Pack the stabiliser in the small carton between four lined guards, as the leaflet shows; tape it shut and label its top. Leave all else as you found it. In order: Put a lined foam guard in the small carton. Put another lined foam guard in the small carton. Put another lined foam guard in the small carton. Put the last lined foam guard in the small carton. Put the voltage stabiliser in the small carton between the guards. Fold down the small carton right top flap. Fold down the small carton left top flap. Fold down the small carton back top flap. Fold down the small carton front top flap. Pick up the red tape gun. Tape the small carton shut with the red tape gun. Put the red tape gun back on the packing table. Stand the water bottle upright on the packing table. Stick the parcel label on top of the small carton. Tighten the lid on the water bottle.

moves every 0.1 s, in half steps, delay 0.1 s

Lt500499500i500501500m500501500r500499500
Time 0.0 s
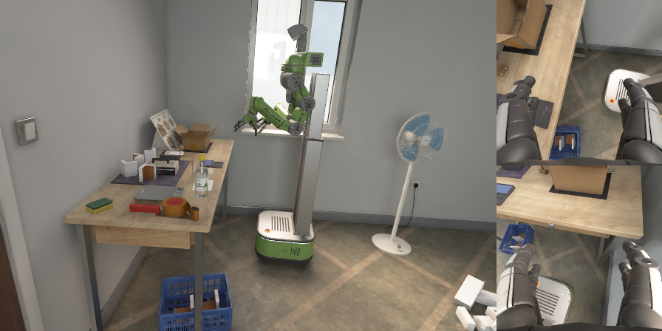C519 R521630844430568480475502597126t518426647i518574647m482574647r482426647e588597784 L501613742477582552597517517126t518574647i518426647m482426647r482574647e580599726

L487504499495502504500t500494500i500506500m500506500r500494500
L466512498487508509500t500488500i500512500m500512500r500488500
L440518502479514515500t500489500i500512500m500512500r500488500
L415520508473518523500t500491500i500511500m500511500r500489500
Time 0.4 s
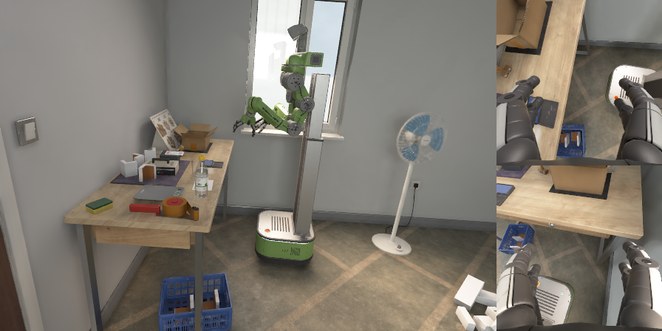C519 R521630844430568480475502597126t518426647i518574647m482574647r482426647e588597784 L496614741475584548597522512114t518565647i518435647m482435647r482565647e578600725

L399518514469520530500t500494500i500511500m500511500r500489500
L392516517470520533500t500495500i500511500m500511500r500489500
L393512520469520535500t500495500i500511500m500511500r500489500
L396510519466522535500t500493500i500511500m500511500r500489500
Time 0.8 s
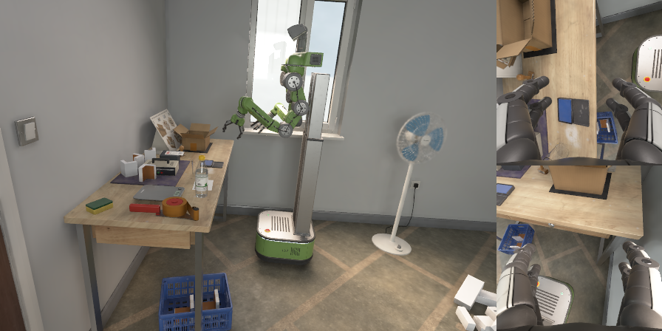C519 R521630843430568480475502597126t518426647i518574647m482574647r482426647e588597784 L471619744462587532589543488090t518556647i518450647m482450647r482550647e562603723

L399506521465524537500t500492500i500511500m500511500r500489500
L401504522465524537500t500491500i500510500m500510500r500490500
L406498528465524537500t500491500i500505500m500505500r500495500
L413492537468524536500t500491500i500504500m500504500r500496500
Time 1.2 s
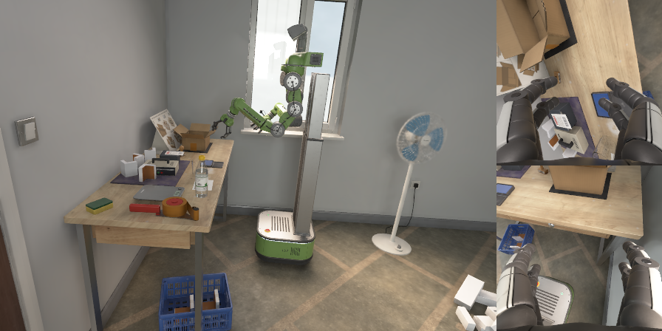C519 R521630844430568480475502597126t518426647i518574647m482574647r482426647e588597784 L450620749446582519572557461068t518545647i518461647m482461647r482539647e552603726

L429488538474520531500t500492500
L449488529480516525500t500496499i500512498m500512498r500488498
L470492517488510516500t500498500i500501500m500501500r500499500
Lt500499500r500502500
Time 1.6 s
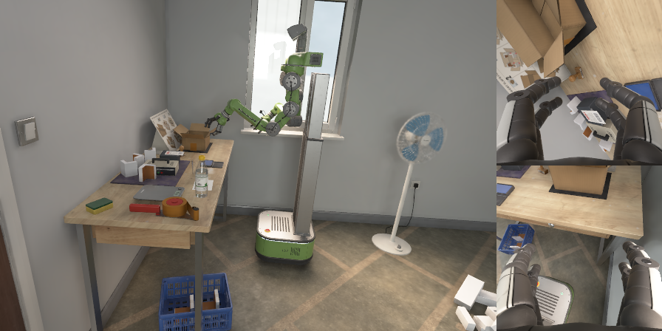C519 R521630844430568480475502597126t518426647i518574647m482574647r482426647e588597784 L437618755435574514557560444054t518538646i518468646m482468646r482532646e547603729

hold
L503498499
hold
L499498497498500503500
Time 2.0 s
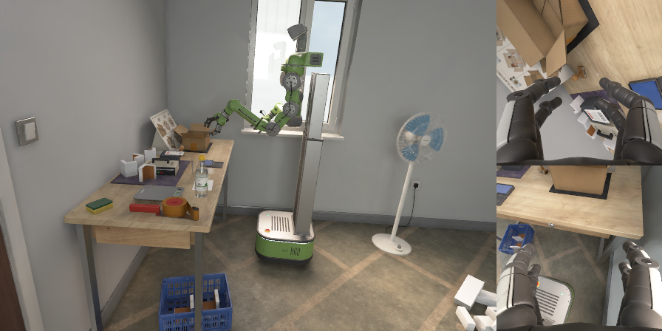C519 R521630844430568480475502597126t518426647i518574647m482574647r482426647e588597784 L437618755434574514556561443057t518537647i518464647m482464647r482537647e547603729

L491494480491500506500
L477486455478500512500
L464476423461500520500
Re500502500 L453464390443502526500e498490492
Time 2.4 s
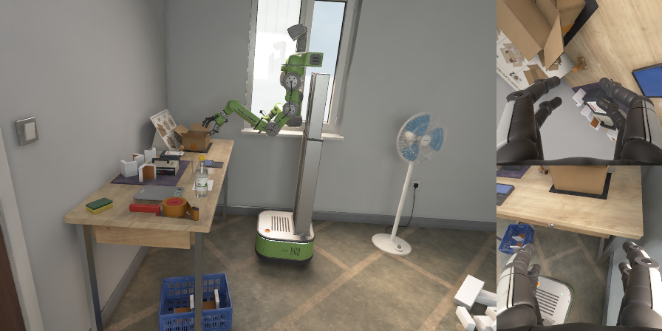C519 R521630844430568480475502597126t518426647i518574647m482574647r482426647e588597784 L432616746428569503551556434058t518537647i518464647m482464647r482537647e546603728

L449448364427502530500e498488489
Re500500500 L450428343408502529500e499488487
L459408330390502525500
L470386327373500517500
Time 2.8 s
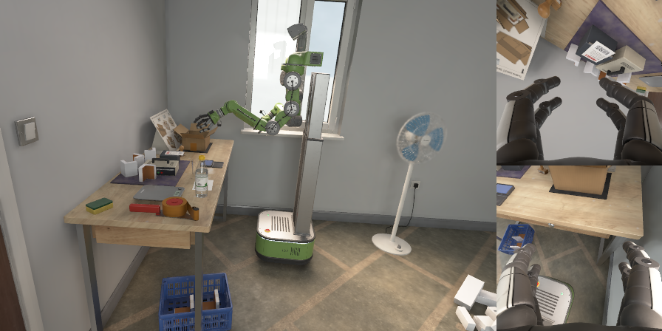C519 R521630844430568480475502597126t518426647i518574647m482574647r482426647e588597784 L422604718417549474541522412058t518537647i518464647m482464647r482537647e546601727

L485372337360498508500
L498364357348496497500
L505364383339492481500
L508376413335488469500
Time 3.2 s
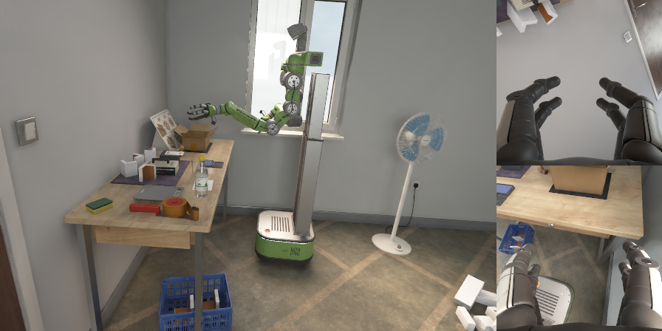C519 R521630843430568480475502597126t518426647i518574647m482574647r482426647e588597784 L418576685416503446540436434058t518537647i518464647m482464647r482537647e544600723

L506398442334486459500
L501428465337484451500
L494462480343484446500
L490498486353486440500
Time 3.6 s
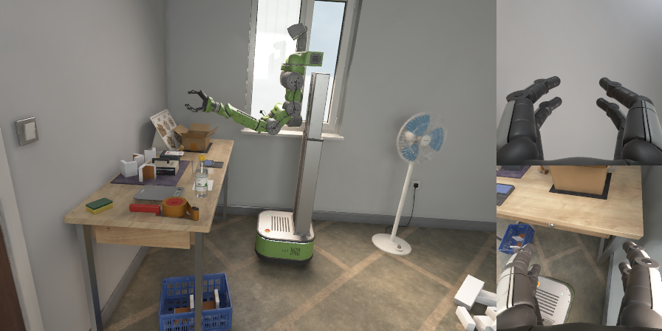C519 R521630843430568480475502597126t518426647i518574647m482574647r482426647e588597784 L418557674415469457512409540058t518537647i518464647m482464647r482537647e544598718

L492526486364488438500
L496550483378492439500e511470483
Re500500500 L501566477391496441500e505496484
Re500498500 L503578469403496441500e503494483
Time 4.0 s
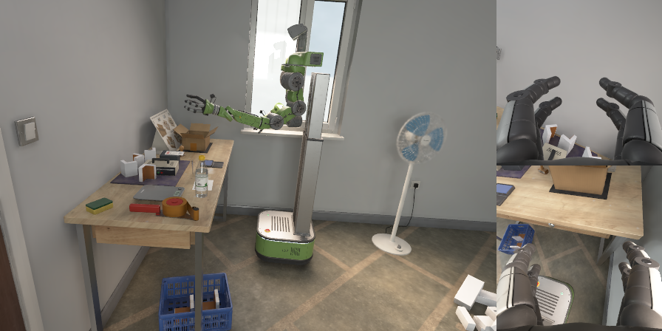C519 R521630843430568480475502597126t518426647i518574647m482574647r482426647e588598784 L416563672405477477482479596058t518537647i518464647m482464647r482537647e546589714

L509568468423498449500
L513558475445500460500
L512540481462502471500
L509524489477502483500
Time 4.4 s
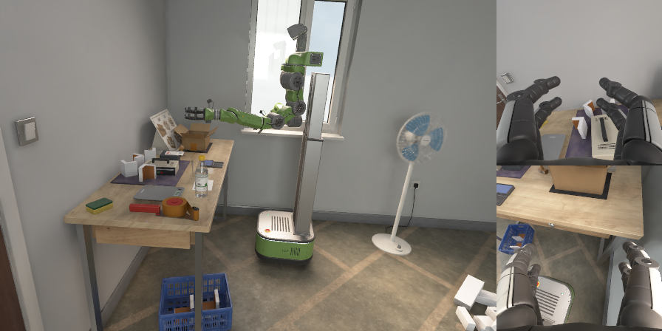C519 R521630843430568480475502597126t518426647i518574647m482574647r482426647e588597784 L417578665402500482484537591058t518537647i518464647m482464647r482537647e547588712

hold
hold
hold
hold
hold
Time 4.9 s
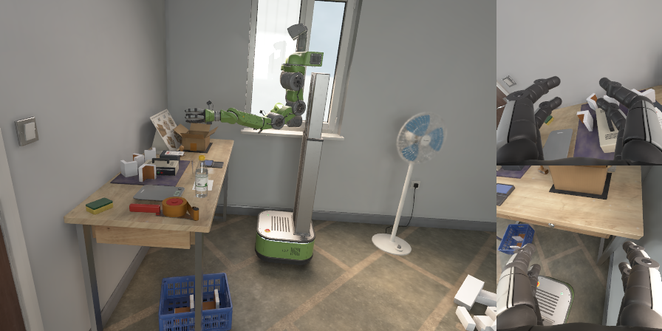C519 R521630843430568480475502597126t518426647i518574647m482574647r482426647e588597784 L418580664402504483486544589058t518537647i518464647m482464647r482537647e547588711

hold
L505496503
L505494503
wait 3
R479494511500498500500t500505500i500495500m500495500r500505500 L503500507496504495500
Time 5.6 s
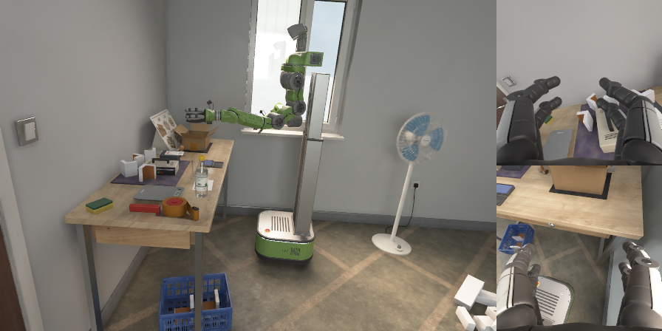C519 R521630843430568480475502597126t518426647i518574647m482574647r482426647e588597784 L418580664402504483486544589058t518537647i518464647m482464647r482537647e547587711

R451488521501496498500t500511500i500489500m500489500r500511500 L503502514491508487500
R422484534504494498500t500511500i500489500m500489500r500511500 L505504522488512481500
R400478543505492496500t500509499i500489499m500489499r500511499 L506504528486516477500
R382474548505492496500t500507500i500489500m500489500r500511500 L511510528484518473500
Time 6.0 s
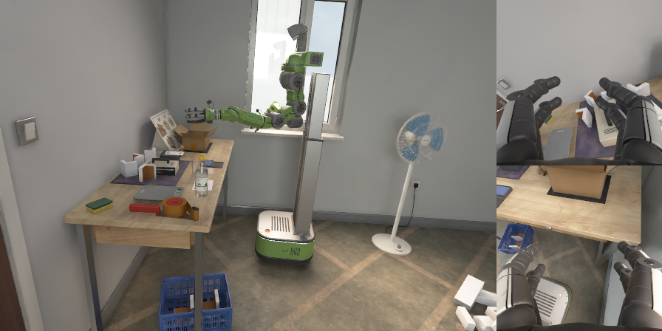C519 R508627848432570479471501596109t518437647i518562647m482562647r482438647e590603802 L419581668401513489497550587058t518537647i518464647m482464647r482537647e547585711

R371470551505492496500t500506500i500489500m500489500r500511500 L514514523481518469500
R368468552504492498500t500506500i500488500m500488500r500512500 L520518517481518467500
R371468544507490497500t500506500i500489500m500489500r500511500 L524518510481516467500
R380466514508488495500t500507500i500489500m500489500r500511500 L532518501482514465500
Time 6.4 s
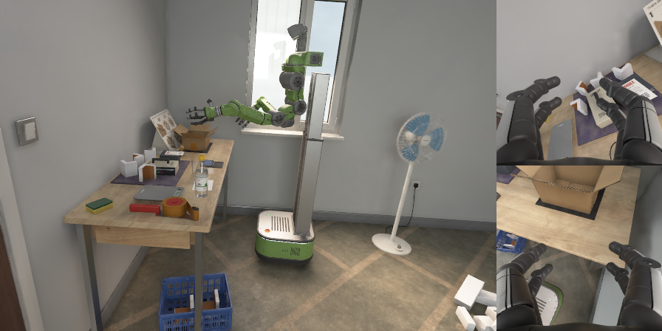C519 R481622858435573476465499594087t518446647i518549647m482549647r482451647e571605827 L422585673406533498520560578058t518537647i518464647m482464647r482537647e546581710

R393466475509484494500t500508500i500490500m500490500r500510500 L538518496480510464500
R426470422510482495500t500509500i500495500m500495500r500505500 L546518491480508464500
R459478382510482495500t500509500i500496500m500496500r500504500 L548518488483506463500
R482488361509480494500t500509500 L543520485493500467500
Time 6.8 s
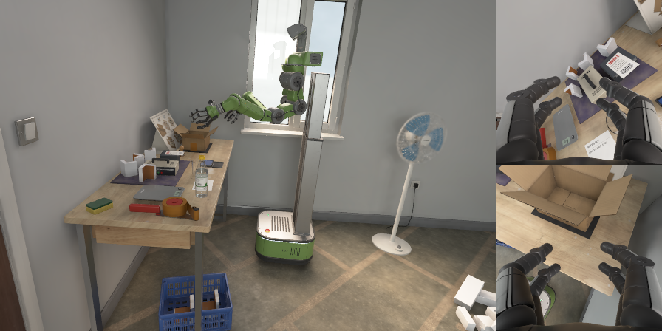C519 R463617853441577474455496589069t518454647i518539647m482539647r482461647e559602833 L428590672415553499538563568058t518537647i518464647m482464647r482537647e546578710

R488496358507476493500t500504500i500489499m500489499r500511499 L534526488501494472500e487492494
R492500360507476493500i500499500m500499500r500501500 L520538498513486475500
R492504360506476494500t500502500 L508544505524480480500
R490508362506476494500t500502500 L505544508528476482500
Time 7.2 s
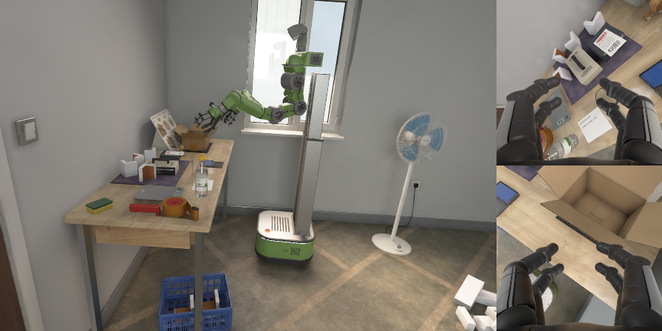C519 R459615819451582470440493580057t518461647i518534647m482534647r482466647e556601825 L436597670430571496547550572058t518537647i518464647m482464647r482537647e544575709

R490510362504476493500 L506544506527474484500
R490512362504476493500 L506544506527472484500
R488514362503476495500 L507546507527472484500
R488518362502476494500e455490460 L507544507524472484500
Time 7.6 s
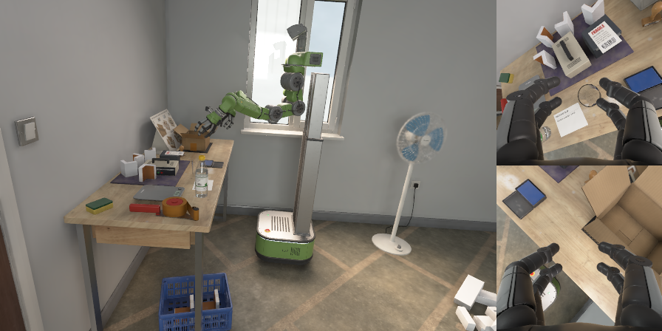C519 R457618793459585467428493570058t518463647i518537647m482537647r482463647e551600820 L437606671438579498538532587058t518537647i518464647m482464647r482537647e542574708

R487522364502476494500e452488456 L506542506524472484500
R487528374500478496500e457486456 L506538506521474485500
R488528388499482497500e463484458 L504534505517478487500
R492522415499486497500e470488465 L504526505512484489500e490498496
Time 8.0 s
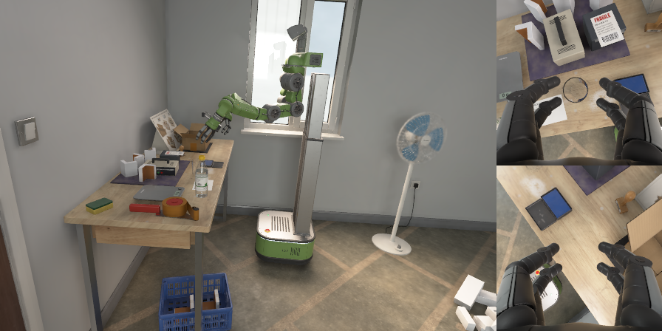C519 R454624761470588462417495555058t518463647i518537647m482537647r482463647e540596808 L438617672449586502520510597058t518537647i518464647m482464647r482537647e538573707

R496516443500490500500 L507516504507488493500e489490495
R500508474500494500500 L505506503505494496500e494490498
hold
R502498504
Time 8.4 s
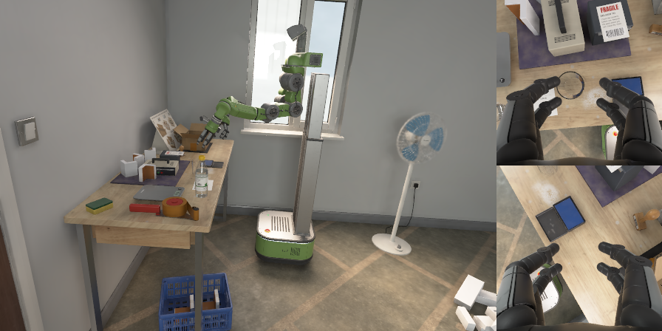C519 R453626750473588461413496550058t518463647i518537647m482537647r482463647e537594805 L438621672453588503513504599058t518537647i518464647m482464647r482537647e537572706

hold
hold
hold
hold
R502498504 L502498501
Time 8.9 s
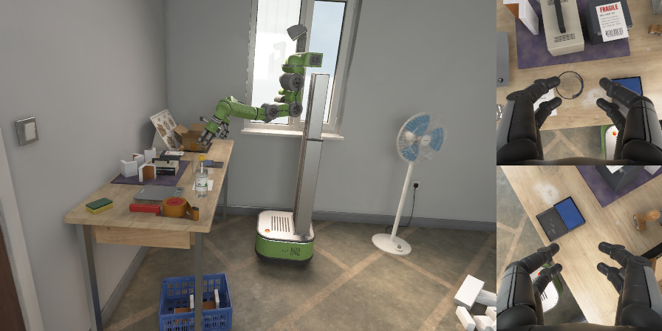C519 R453627751473588461413496550058t518463647i518537647m482537647r482463647e537595805 L438621672453588503513504599058t518537647i518464647m482464647r482537647e537572706

hold
hold
hold
B502500500
B506502501
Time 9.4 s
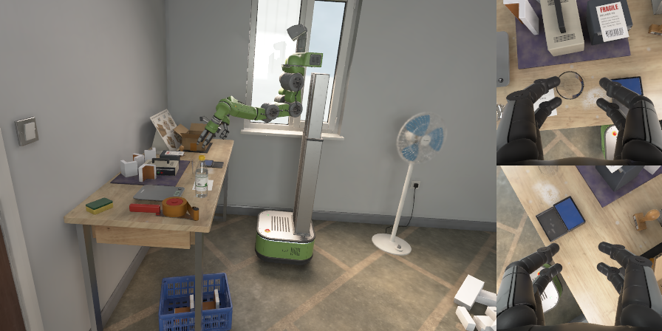C519 R453626751473588461413496550058t518463647i518537647m482537647r482463647e537595805 L438621672453588503513504599058t518537647i518464647m482464647r482537647e536572706

B513504501
B520506502
B528507502
B534509503
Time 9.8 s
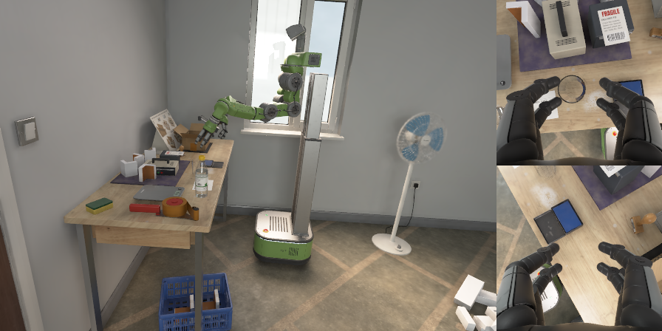C519 R448626750473588461413495549058t518463647i518537647m482537647r482463647e532594804 L435620671452588503513504599058t518537647i518464647m482464647r482537647e531572705

B540511503
B544512504
B549513504
B552514505
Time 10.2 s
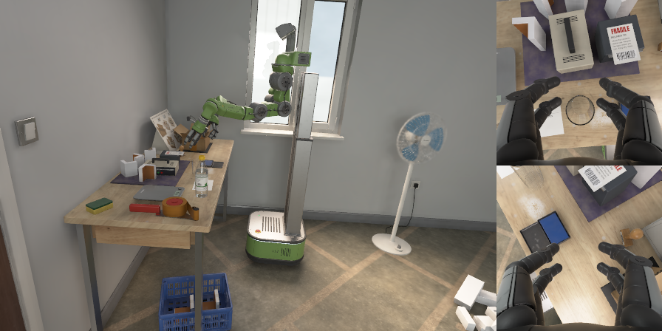C519 R431627745474588461413496549058t518463647i518537647m482537647r482463647e515594800 L418621666453588502512504599058t518537647i518464647m482464647r482537647e516572701

B555515505
B556515505
B558516505
B558516505
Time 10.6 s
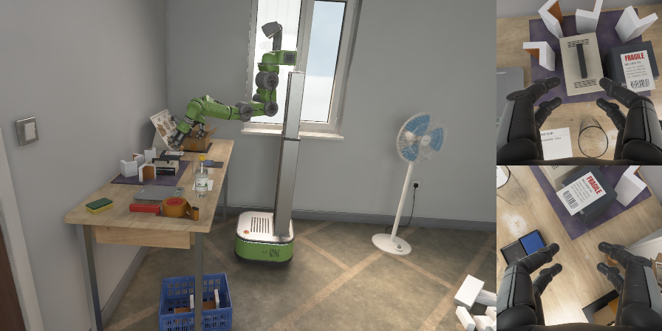C519 R406627737474588460412496547058t518463647i518537647m482537647r482463647e486595793 L394621658453588502511504599058t518537647i518464647m482464647r482537647e488572694

B557516505
B554515505
B552514505
B548513504
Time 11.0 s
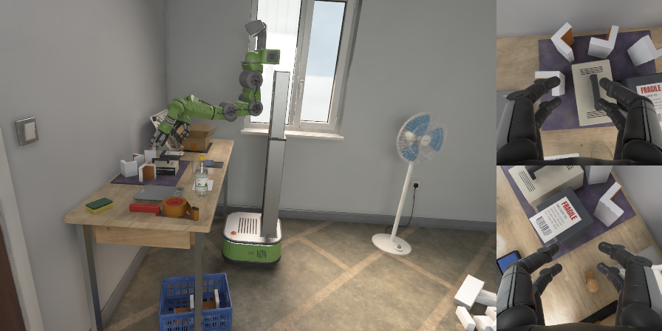C519 R382627729475588460411496546058t518463647i518537647m482537647r482463647e462595786 L371621650453588501509504600058t518537647i518464647m482464647r482537647e466572688

B544512504
B538510503
B533509503
B526507502
